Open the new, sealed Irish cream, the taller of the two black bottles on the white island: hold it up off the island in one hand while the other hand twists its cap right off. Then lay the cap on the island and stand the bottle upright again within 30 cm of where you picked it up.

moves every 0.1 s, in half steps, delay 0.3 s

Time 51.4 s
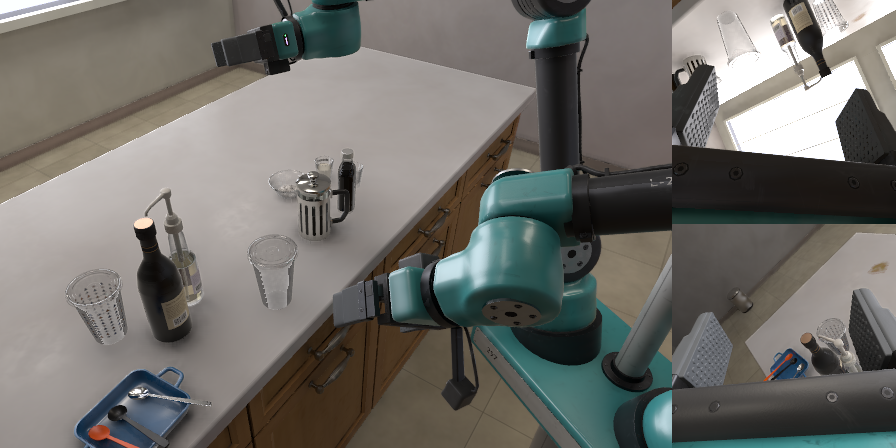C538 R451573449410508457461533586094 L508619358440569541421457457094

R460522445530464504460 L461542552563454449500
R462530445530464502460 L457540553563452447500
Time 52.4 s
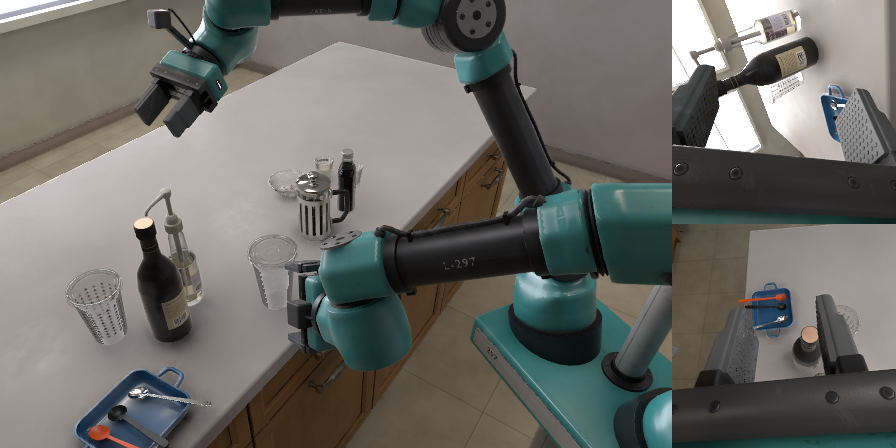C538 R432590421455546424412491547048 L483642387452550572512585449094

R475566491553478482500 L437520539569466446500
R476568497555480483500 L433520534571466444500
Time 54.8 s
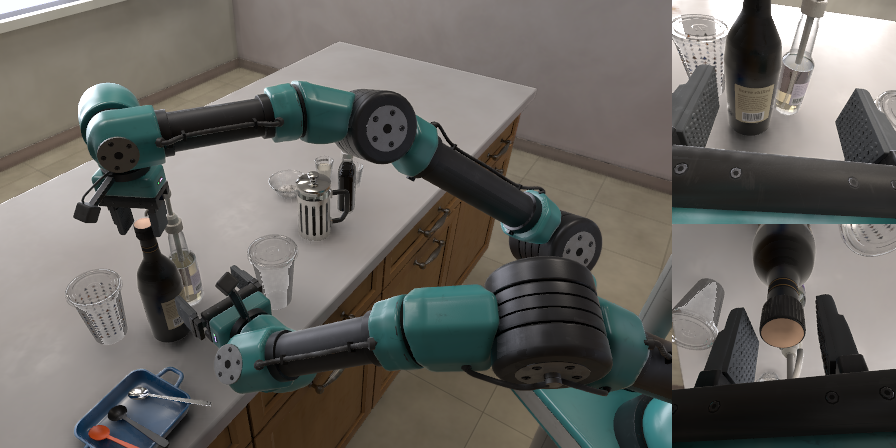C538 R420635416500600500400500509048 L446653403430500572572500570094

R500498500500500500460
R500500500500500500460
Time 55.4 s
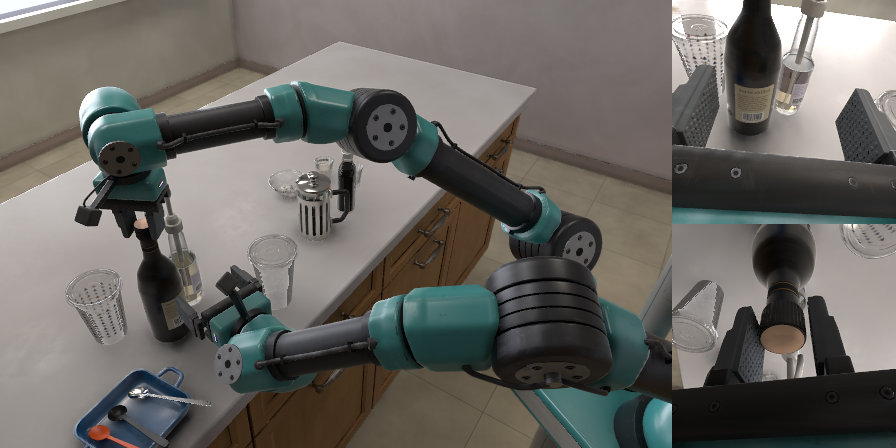C538 R420636416500600500400500509037 L446653403430500572572500570094

hold
hold
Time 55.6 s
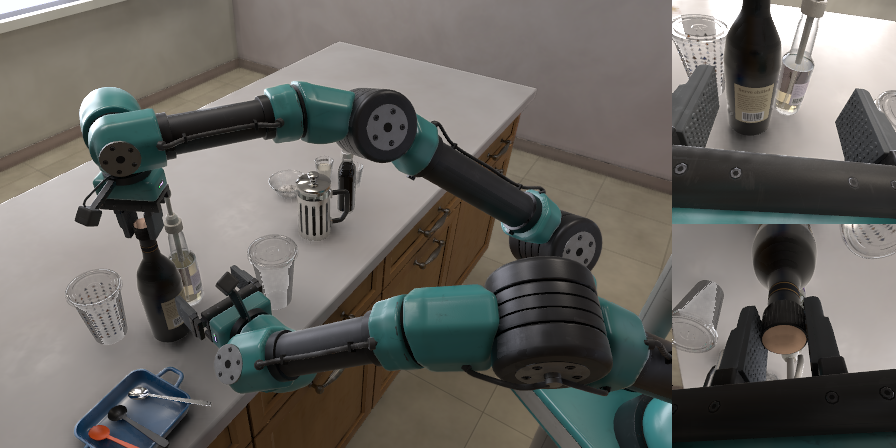C538 R420636416500600500400500509031 L446653403430500572572500570094

R500490500
R500478500
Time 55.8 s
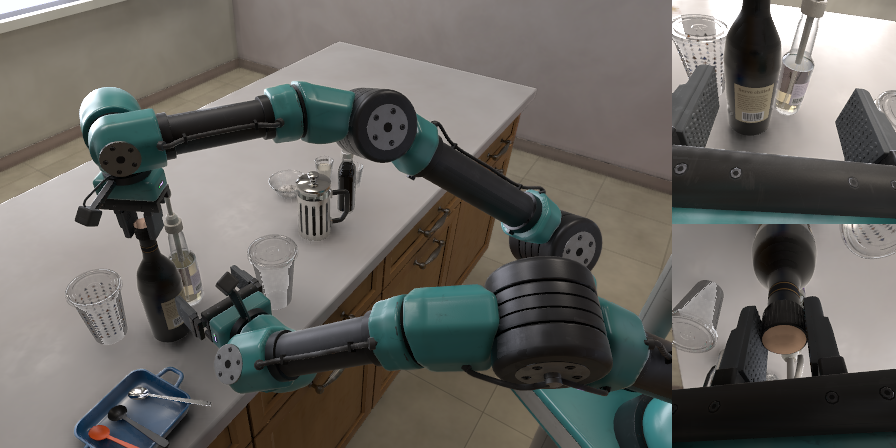C538 R420636416500600500400500509031 L446653403430500572572500570094

R504458500
R510446497
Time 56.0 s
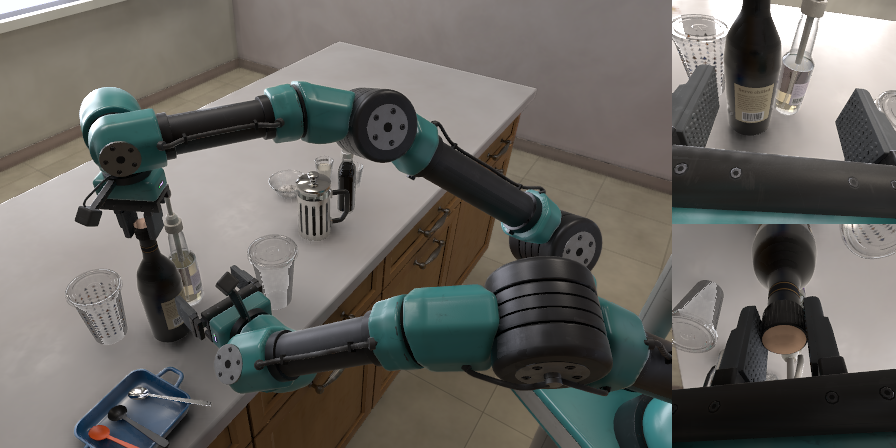C538 R420636416500600500400500509031 L446653403430500572572500570094

R529434490
R545438481
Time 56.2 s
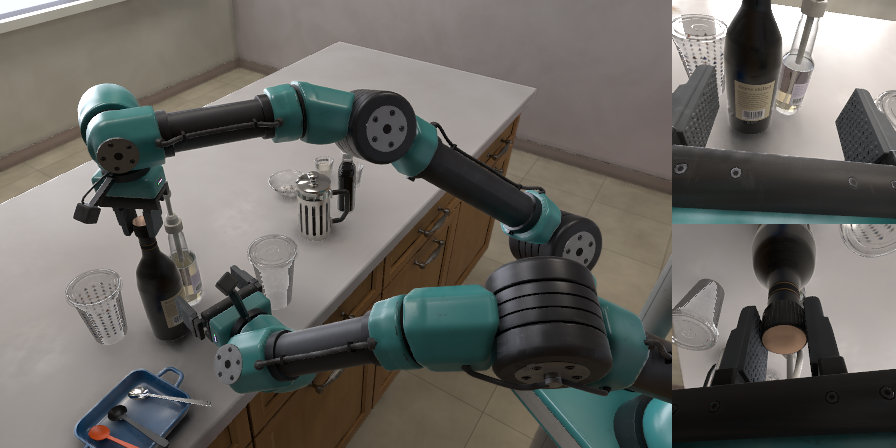C538 R420634416500600500400500509031 L446653403430500572572500570094

R553454478498510500500
R549480480500520500500
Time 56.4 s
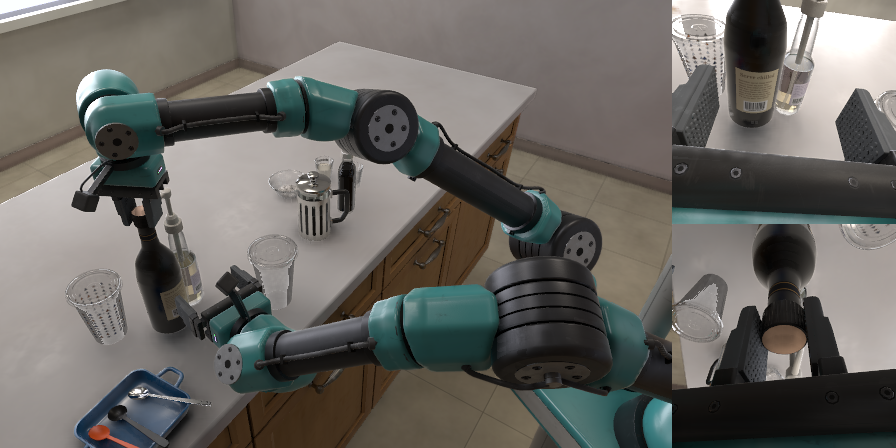C538 R421628416500600500400500509031 L445653403430500572572500570094

R540488485500524500500
R528490489500522500500
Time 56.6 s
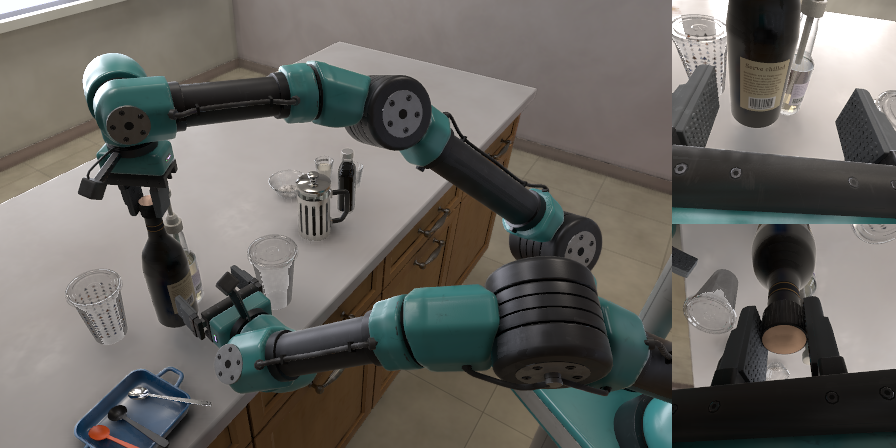C538 R426623414500600500400500509031 L446653403430500572572500570094

R515492494500514500500
hold
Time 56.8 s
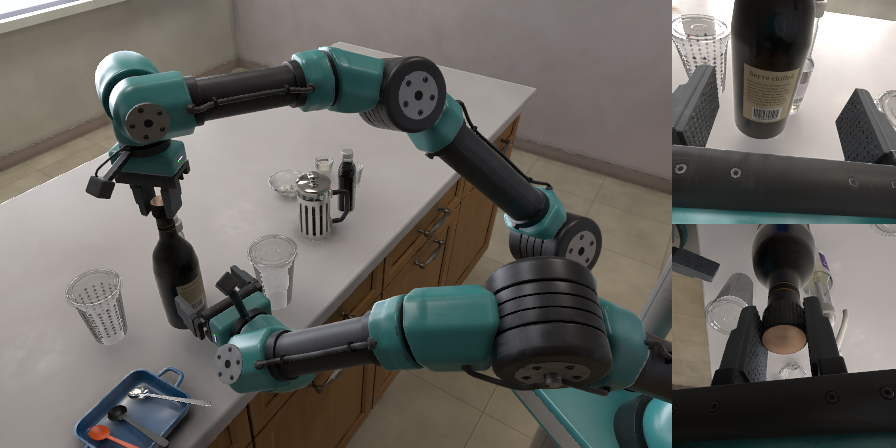C538 R432621412500600500402500519031 L446653403430500572572500570094

hold
hold
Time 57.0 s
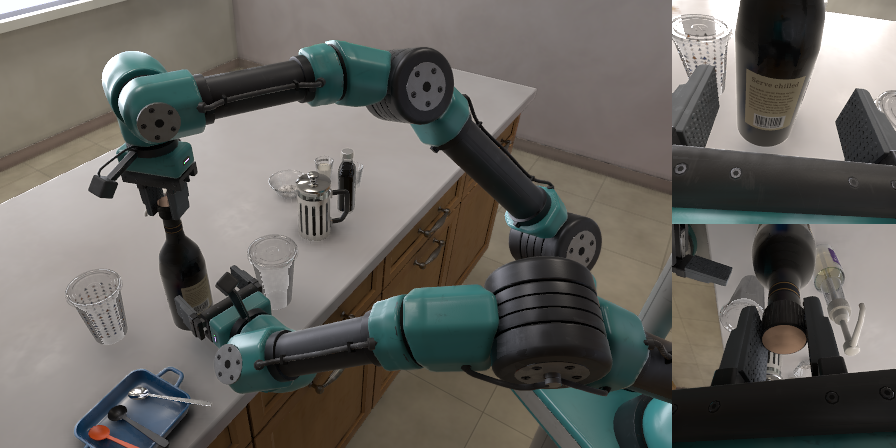C538 R434621411500600500403500525031 L445653403430500572572500570094

L487498508
L472496517
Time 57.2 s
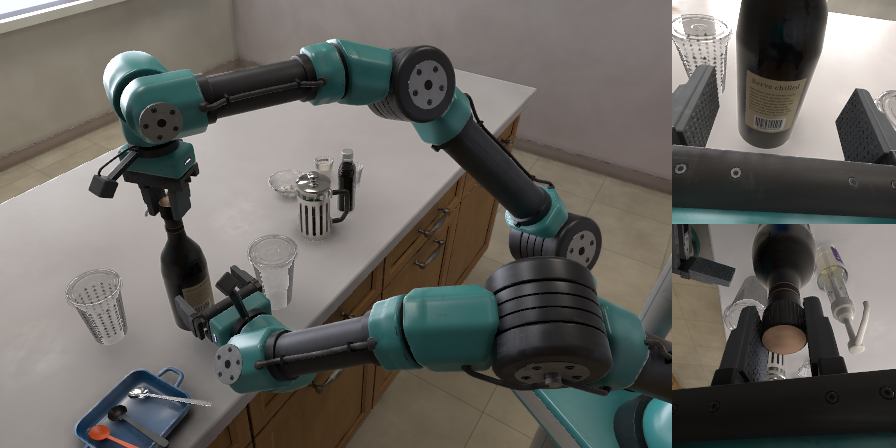C538 R435621411500600500404500527031 L446653403430500572572500570094

L460498529
L457498537
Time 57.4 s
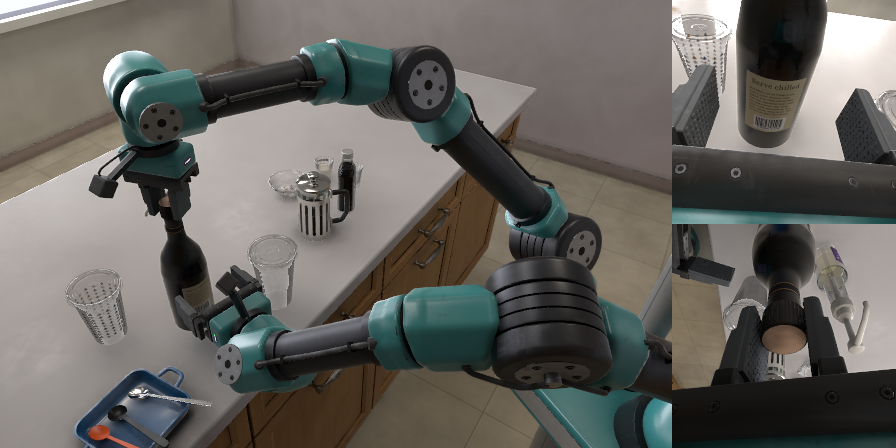C538 R435621411500600500404500527031 L445653403430500572572500570094

L463500540
L468500532
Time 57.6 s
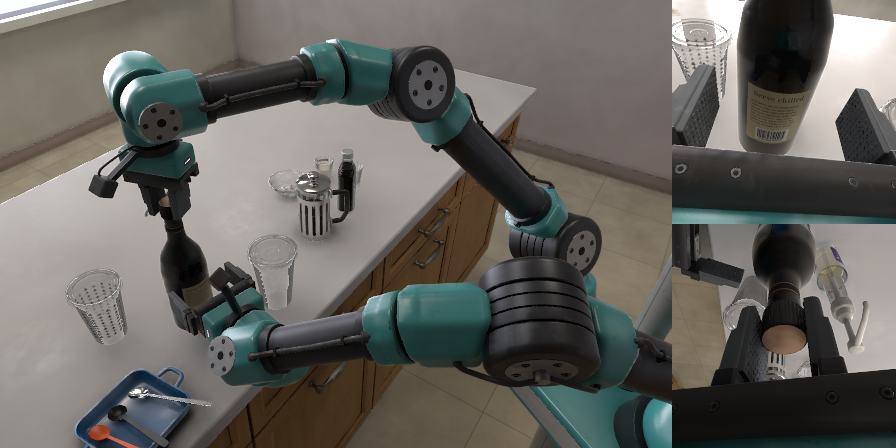C538 R435621411500600500404500527031 L443653405431500572572500569094

L477500521
L488500515
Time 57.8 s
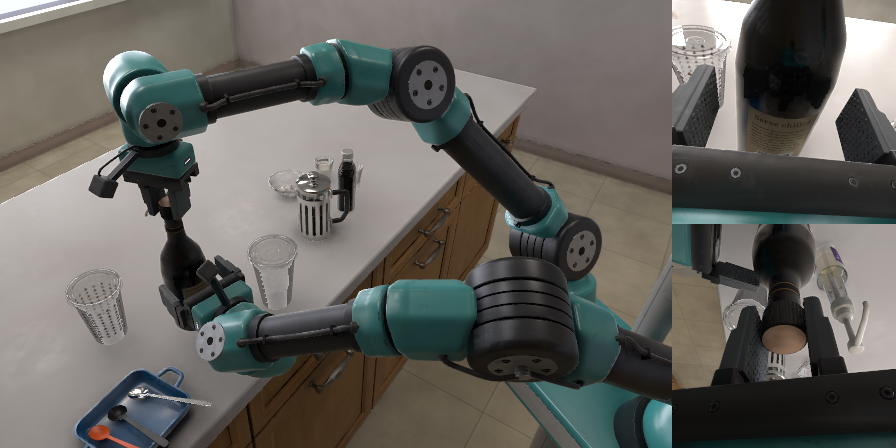C538 R435621411500600500404500527031 L437652410431500572572500569094

L495500507
hold
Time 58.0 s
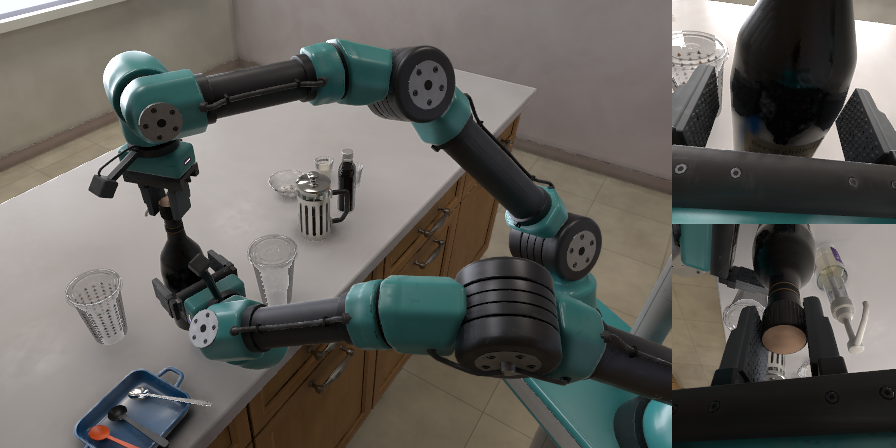C538 R435621411500600500404500527031 L433653413431500572572500569094

hold
L500500500500500500460
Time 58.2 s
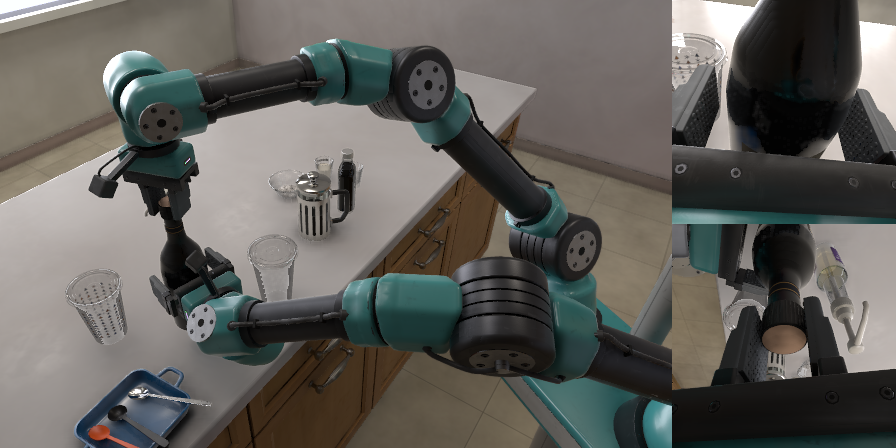C538 R435621411500600500404500527031 L432653414430500572572500570094

L500500500500500500460
L502500500500500500460
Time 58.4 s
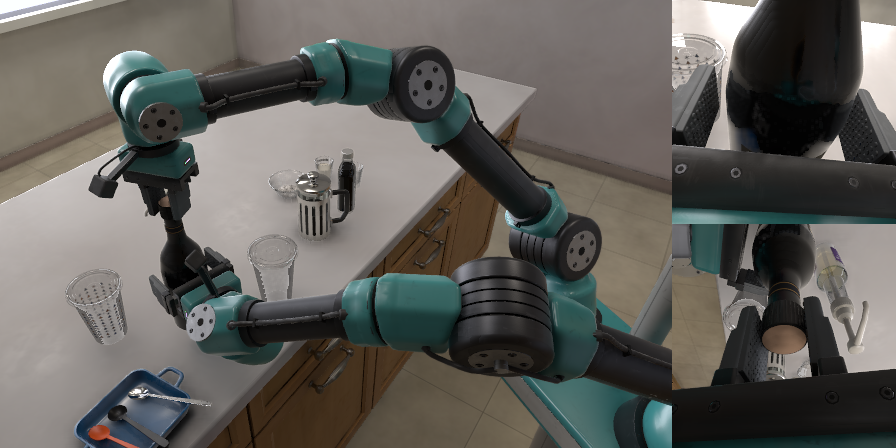C538 R435621411500600500404500527031 L432653414430500572572500570094

L502500500500500500460
L500498500500500500460
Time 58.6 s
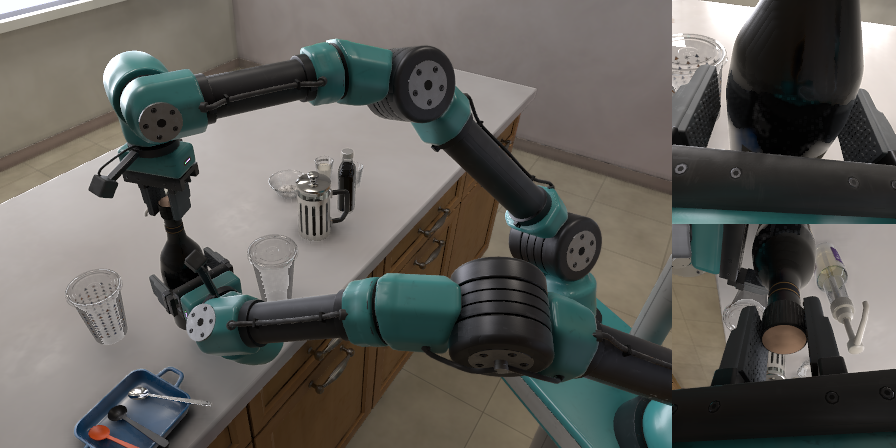C538 R435621411500600500404500527031 L432653414430500572572500570092

L500498500500500500490
L500500500500500500490
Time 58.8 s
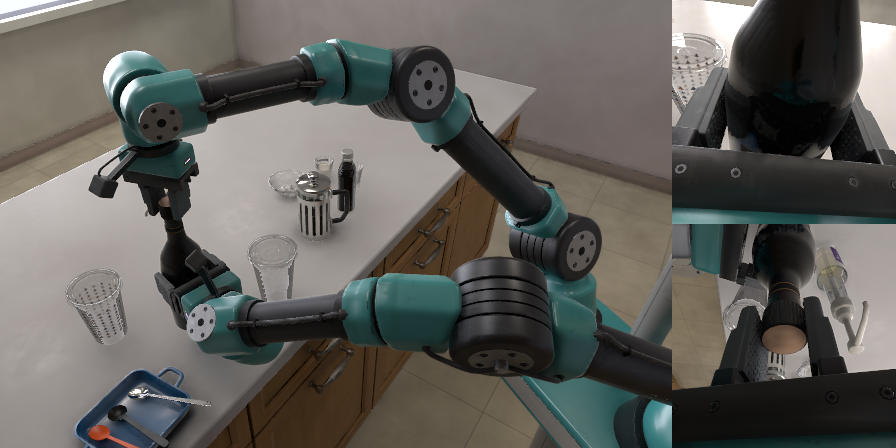C538 R435621411500600500404500527031 L432653414430500572572500570075

R500496500 L500500500500500500490
hold
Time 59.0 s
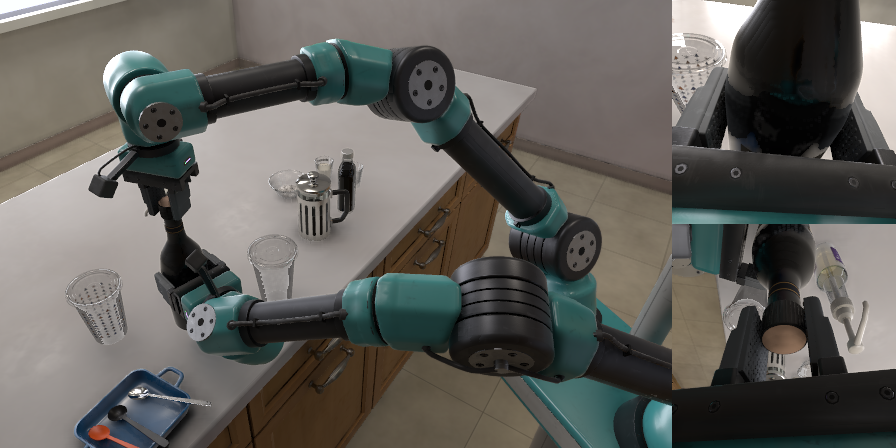C538 R435621411500600500404500527031 L432653414430500572572500570075

hold
hold
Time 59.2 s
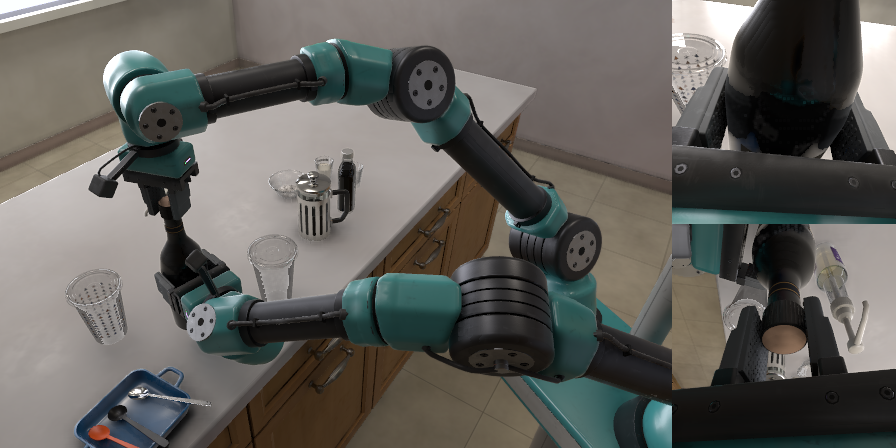C538 R435621411500600500404500527031 L432653414430500572572500570075

hold
R500496500500478500500
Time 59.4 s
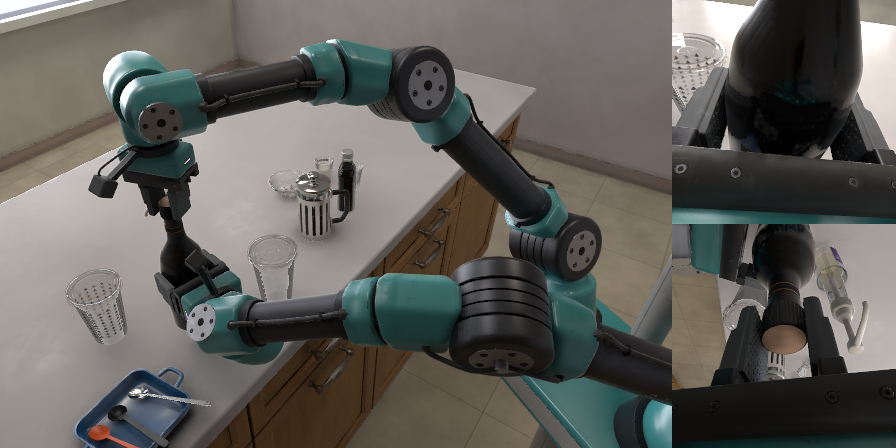C538 R435621411500600500404500527031 L432653414430500572572500570075

R500496500500452500500
R500498500500424500500
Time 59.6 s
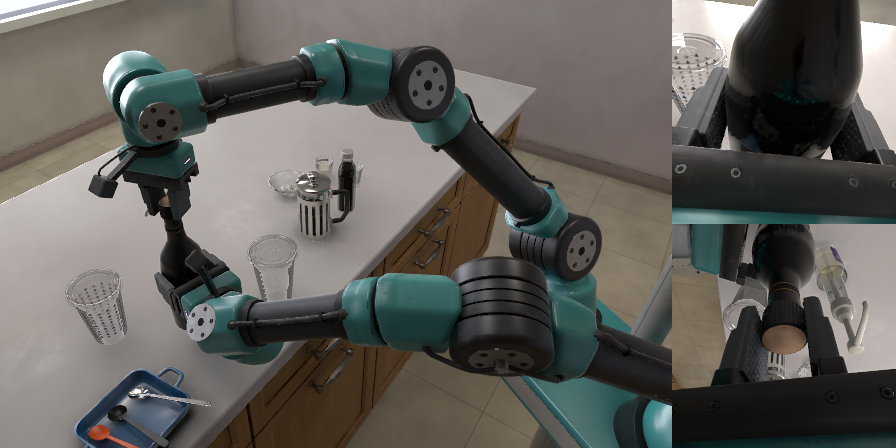C538 R435621411500600500404500527031 L432653414430500572572500570075

R500498500500404500500
R500498500500394500500
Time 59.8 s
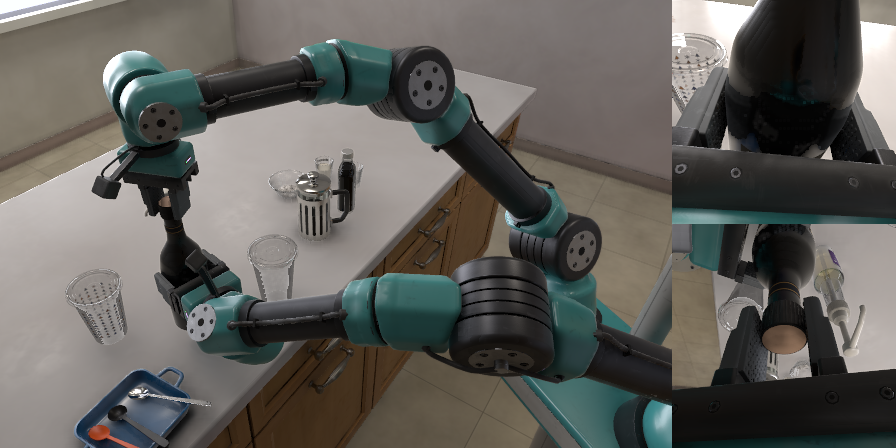C538 R435621411500600500401500516031 L432653414430500571571500570075

R500498500498392500500
R500498500498394500500
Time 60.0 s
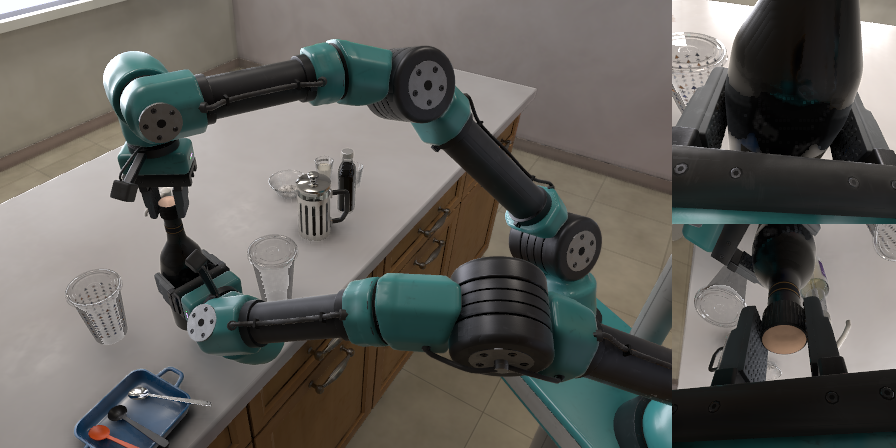C538 R435621411500600500401500486031 L432653414430500571571500570075

R500498500500394500500
R502498500500394500500
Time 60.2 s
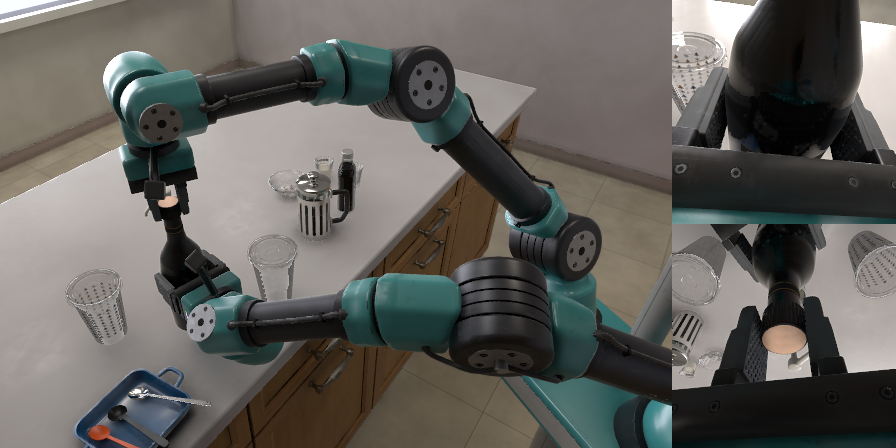C538 R435621411500600500410500457031 L432653414430500572572500570075

R500498500500394500500
R500498500500396498500
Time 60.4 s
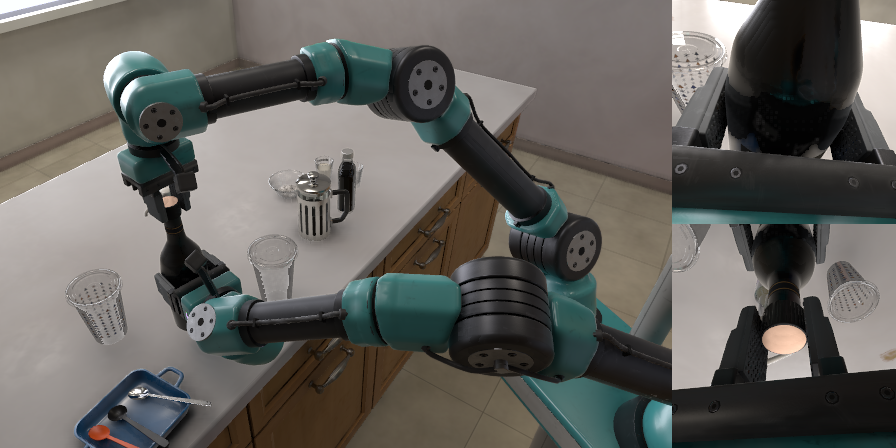C538 R435621411500600500442500419031 L432653414430500572572500570075

R500498500500394498500
R500498500500394500500
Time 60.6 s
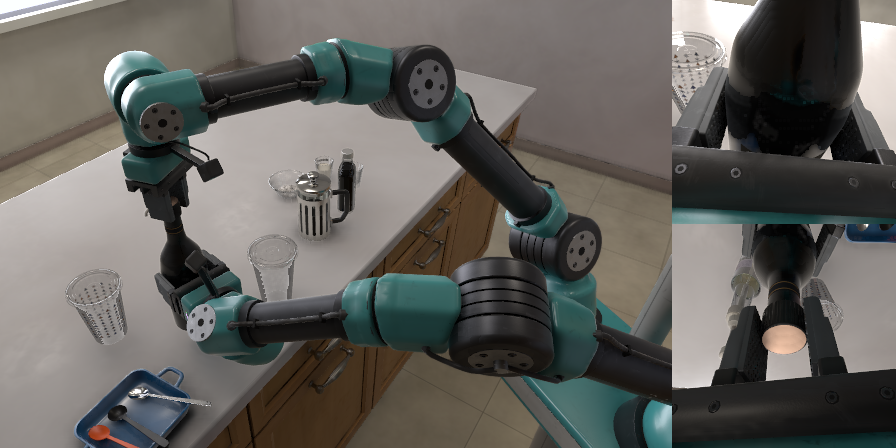C538 R435621411500600500478500402031 L432653414430500572572500570075

R500498500500394500500
R500498500500394500500
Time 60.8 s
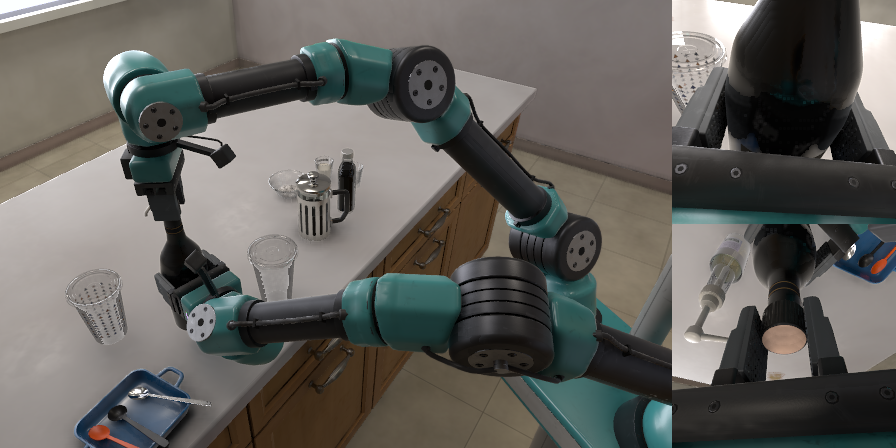C538 R435621411500600500517500401031 L432653414430500572572499570075

R500498500500394500500
R500498500500394500500
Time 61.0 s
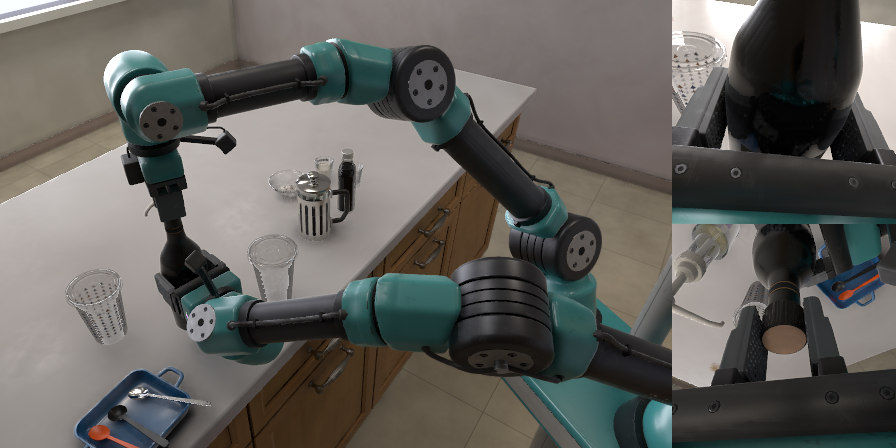C538 R435621411500600500555500416031 L432653414430500572572499570075

R500498500500396500500
R500498500500394500500
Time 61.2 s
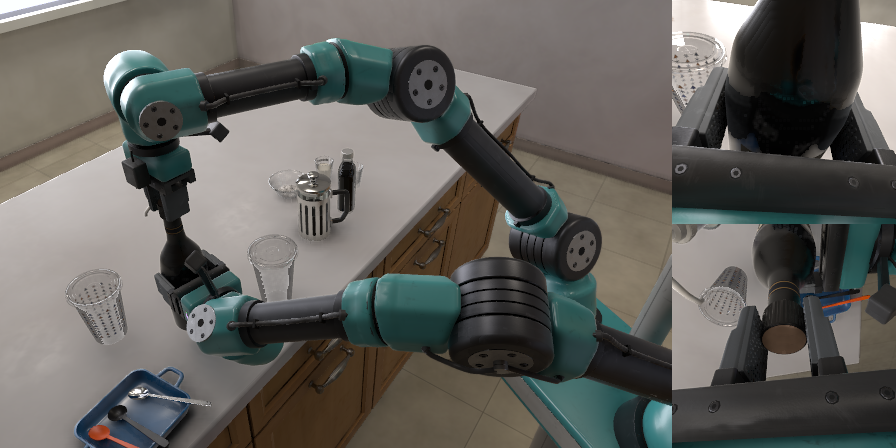C538 R435621411500600499583500445031 L432653414430500572572500570075

R500498500500394500500
R500498498500394500500
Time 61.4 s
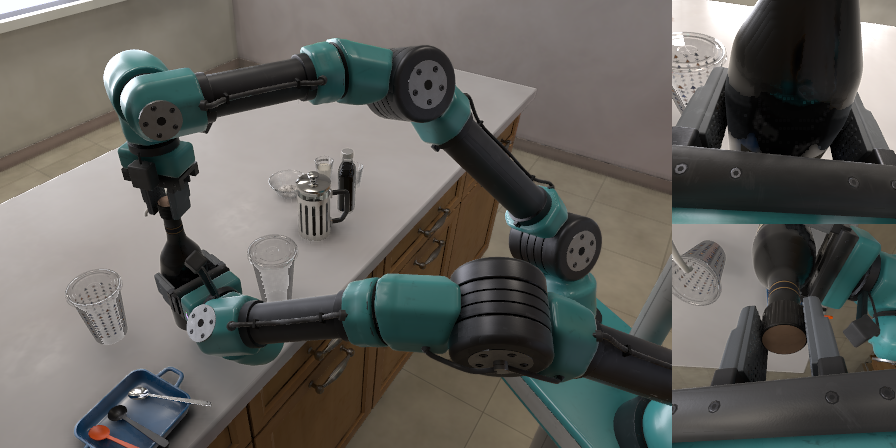C538 R435621411500600499598500481031 L432653414430500572572500570075

R502498498500392500500
R502498500500394500500
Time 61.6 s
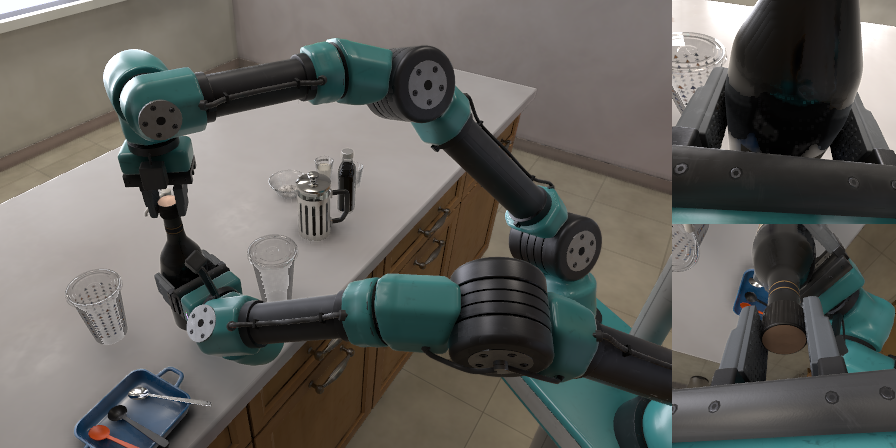C538 R435621411500600499598500520031 L432653414430500572572500570075

R500498500500394500500
R500498500500394500500
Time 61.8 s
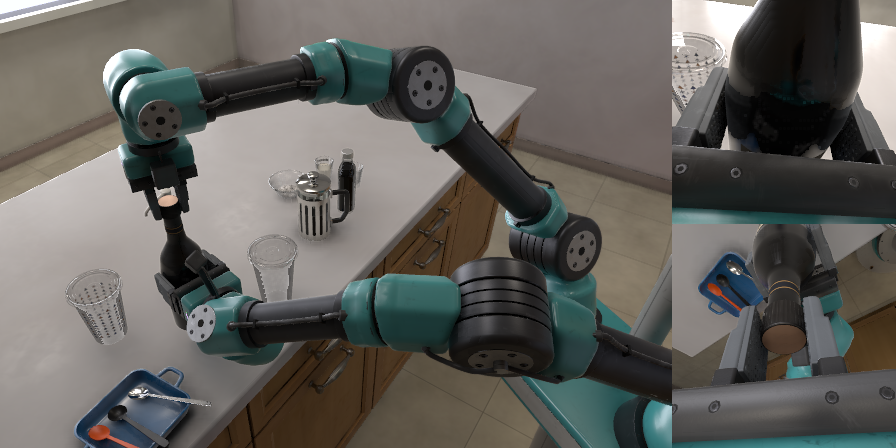C538 R435621411500600499582500557031 L432653414430500572572500570075

R500496500500398500500
R500496500500412500500
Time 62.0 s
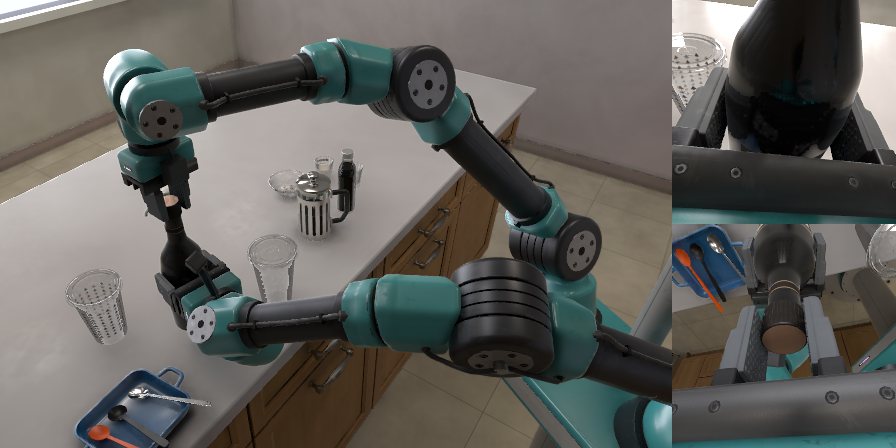C538 R435620411500600499553501585031 L432653414430500572572500570075

R500498500500432500500
R502494500500462500500
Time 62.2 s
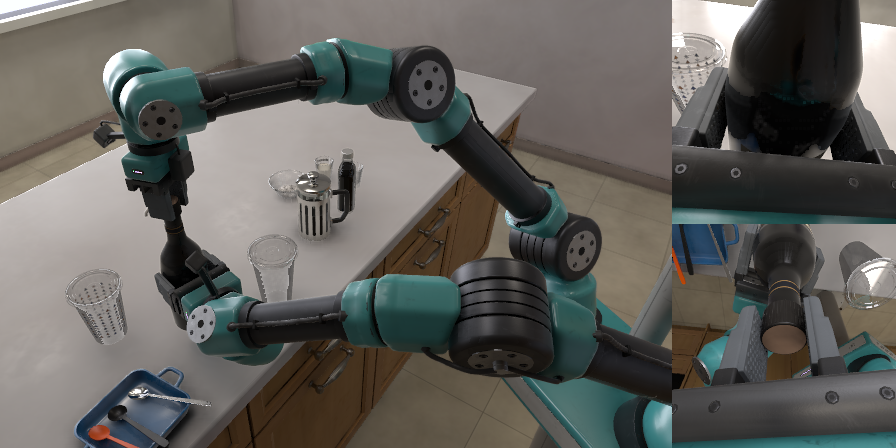C538 R435620411500600499517501599031 L432653414430500572572500570075

R502492500
R500494500
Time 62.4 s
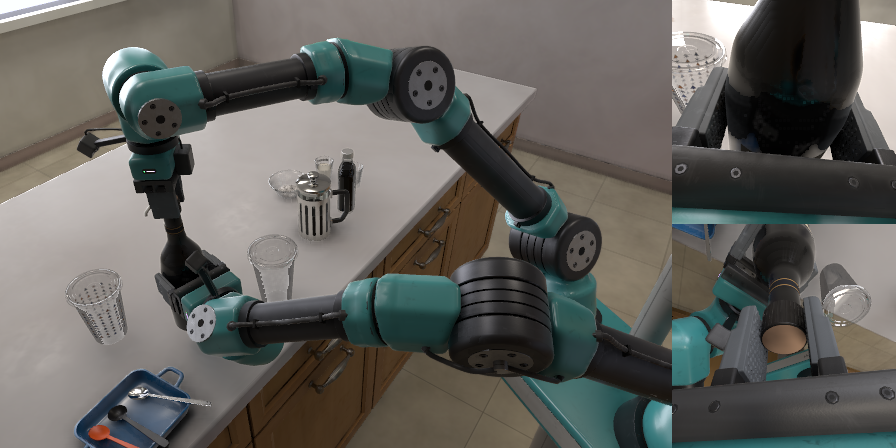C538 R435620411500600500486500599031 L432653414430500572572500570075

hold
hold
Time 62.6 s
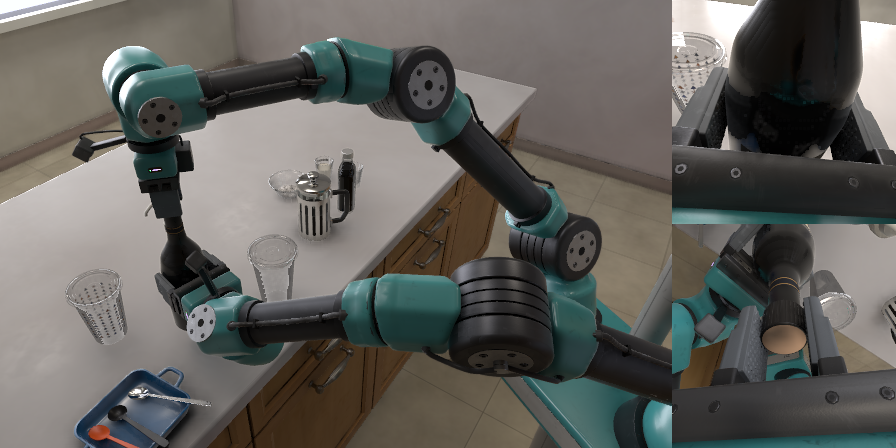C538 R435619411500600500475500597031 L432653414430500572572500570075

R500484500
R502468502
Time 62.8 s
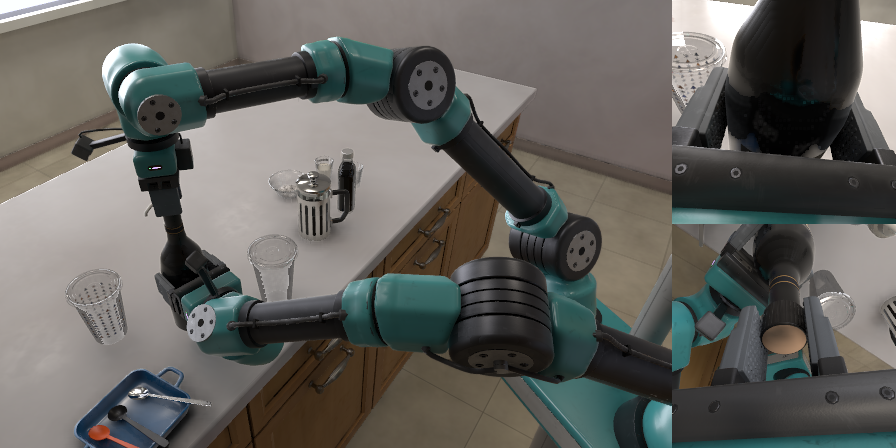C538 R435619411500600500475500597031 L432653414430500572572500570075

R503466512500502500500
R505472529500504500500
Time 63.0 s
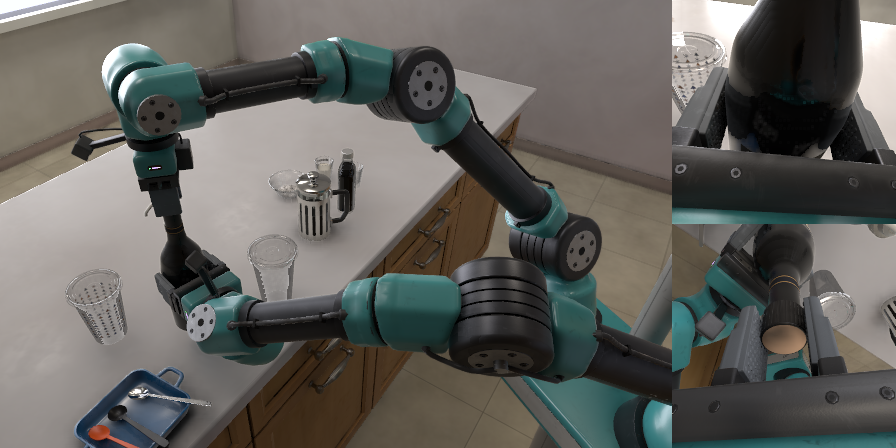C538 R435618411500600500476500597031 L432653414430500572572500570075

R508484553500508500500
R511496574500510500500
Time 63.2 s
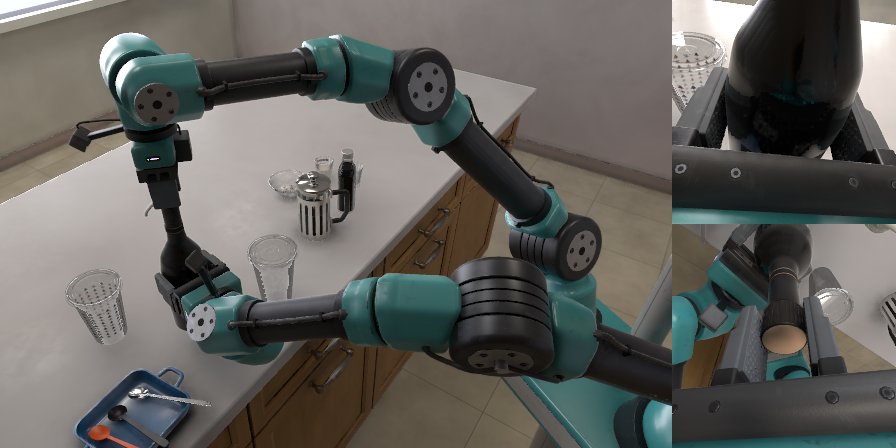C538 R435614411500600500476500597031 L432653414430500572572500570075

R515508591500512500500
R514516596500512500500
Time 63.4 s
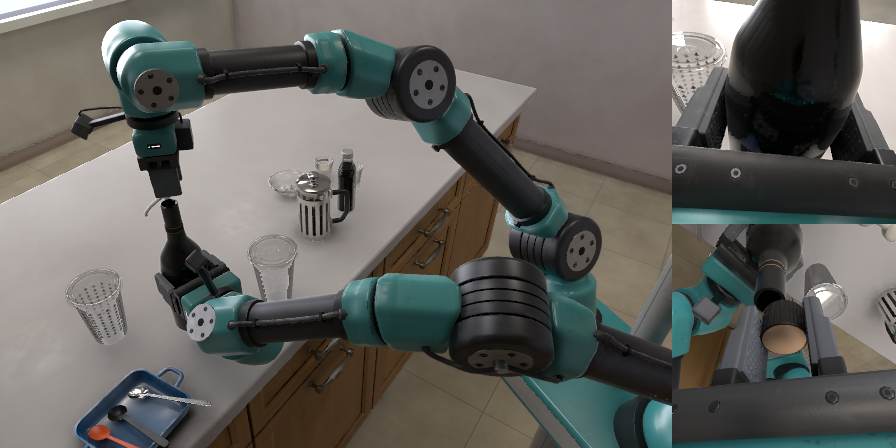C538 R435612415500600500478500597031 L432653414430500572572500570075

R514528598500512500500
R515542591500510500500
